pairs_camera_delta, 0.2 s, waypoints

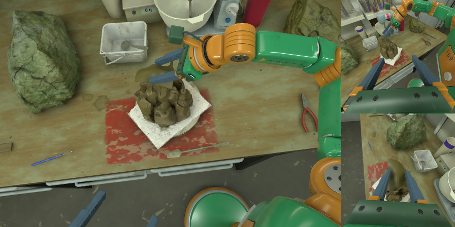R -32 -105 568, -66 6 75, 24 -93 29, 41. L -70 150 351, 37 -54 75, 92 34 -21, 80. Camera 1671, -9 -32 -94

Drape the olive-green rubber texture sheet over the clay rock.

R: position x=+0 y=+2 z=+4 rotation rx=+0.2 ry=+0.2 rz=-0.1 grip=+5 | L: position x=+0 y=+0 z=+0 rotation rx=+0.1 ry=+0.0 rz=+0.0
